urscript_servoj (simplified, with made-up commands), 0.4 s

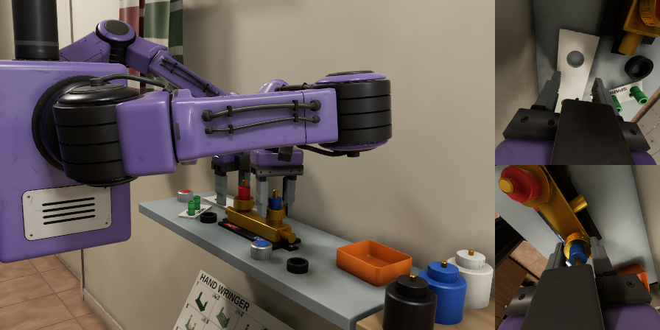R joints 97 30 84 103 -52 -104 33, 463 -56 67, 0 0 -100, 95 -30 0, 43. L joints 123 32 44 102 -45 -72 -14, 503 164 30, 0 0 -100, -100 -7 0, 55. Torso joints 691. Base. Camera -95 -771 347, 55 81 -21, 83 -56 3
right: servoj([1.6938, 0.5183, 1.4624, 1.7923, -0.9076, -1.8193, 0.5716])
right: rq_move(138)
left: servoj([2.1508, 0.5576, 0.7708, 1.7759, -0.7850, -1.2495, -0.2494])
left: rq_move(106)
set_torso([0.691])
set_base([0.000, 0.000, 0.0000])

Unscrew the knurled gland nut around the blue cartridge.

right: servoj([1.5310, 0.5185, 1.6343, 1.7864, -0.9375, -1.9837, -0.3539])
right: rq_move(165)
left: servoj([2.1476, 0.5578, 0.7695, 1.7757, -0.7889, -1.2451, -0.2504])
set_torso([0.693])
set_base([0.000, 0.000, 0.0003])
